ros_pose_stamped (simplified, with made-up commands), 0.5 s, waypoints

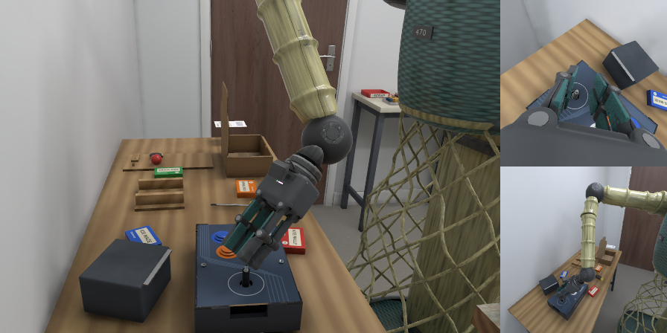R 700 239 127, 71 22 -68, 27 -96 -2, 31. Base. Camera 894 747 495, -33 -86 -38, -94 35 3
pose: {position: {x: 0.7002, y: 0.2388, z: 0.1268}, orientation: {x: -0.907, y: -0.122, z: -0.398, w: 0.065}}
gripper: {position: 0.0312}
base: {forward: 0.0000, left: 0.0000, turn_left: 0.000}

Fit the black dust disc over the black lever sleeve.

pose: {position: {x: 0.7096, y: 0.1206, z: 0.1276}, orientation: {x: -0.928, y: 0.151, z: -0.313, w: 0.130}}
gripper: {position: 0.0499}
